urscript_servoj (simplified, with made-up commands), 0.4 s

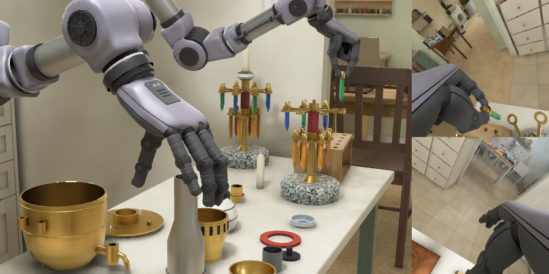R joints 25 25 86 26 -74 -2, 600 -440 270, 0 0 -100, 100 0 0, 96, tips 15 -12 123, 26 105 124, 5 106 125, -16 106 122, -40 102 103. L joints 21 24 97 0 -90 39, 547 475 317, 0 0 -100, -74 -67 -1, 0, tips 14 -34 124, 21 -55 125, 5 -44 63, -12 -42 56, -28 -39 51. Torso joints 706. Base. Camera 989 -1107 506, -45 86 -22, 88 47 1
right: servoj([0.4408, 0.4401, 1.4964, 0.4465, -1.2988, -0.0333])
right: rq_move(0)
right: set_thumb([0.015, -0.012, 0.123])
right: set_index([0.026, 0.105, 0.124])
right: set_middle([0.005, 0.106, 0.125])
right: set_ring([-0.016, 0.106, 0.122])
right: set_little([-0.040, 0.102, 0.103])
left: servoj([0.3726, 0.4165, 1.7008, -0.0052, -1.5709, 0.6777])
left: rq_move(254)
left: set_thumb([0.014, -0.034, 0.124])
left: set_index([0.021, -0.055, 0.125])
left: set_middle([0.005, -0.044, 0.063])
left: set_ring([-0.012, -0.042, 0.056])
left: set_little([-0.028, -0.039, 0.051])
set_torso([0.706])
set_base([0.000, 0.000, 0.0000])

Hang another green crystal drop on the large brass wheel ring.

right: servoj([0.4401, 0.4402, 1.4968, 0.4478, -1.2985, -0.0328])
left: servoj([0.3933, 0.1185, 1.7661, -0.2981, -1.6496, 0.6108])
left: rq_move(255)
left: set_thumb([0.017, -0.047, 0.120])
left: set_index([0.020, -0.042, 0.120])
left: set_little([-0.027, -0.039, 0.051])
